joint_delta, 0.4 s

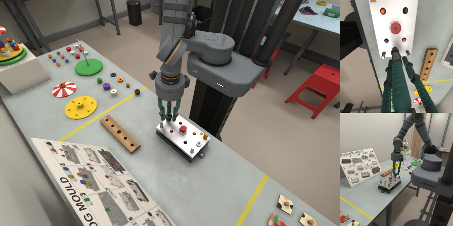R joints 64 -97 24 132 -7 29 -104, 361 8 100, 0 0 -100, 77 64 0, 37. Torso joints 767. Base. Camera 694 293 657, -48 -41 -78, -67 74 3

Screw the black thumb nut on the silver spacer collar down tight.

R499500500500500501500485
